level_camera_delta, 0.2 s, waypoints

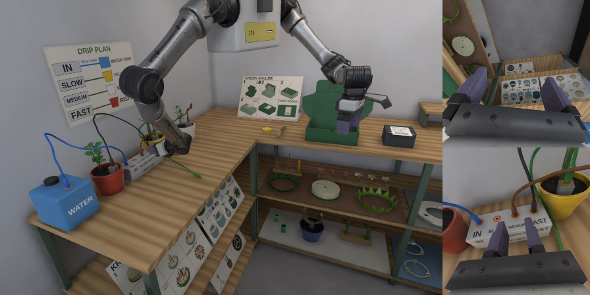R -330 444 1012, -83 29 47, 49 0 87, 30. L 435 330 840, 0 100 0, -70 0 -71, 94. Camera 551, -3 41 91, 100 6 0

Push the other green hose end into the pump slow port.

R534495485490505483500 L500500500500500500500
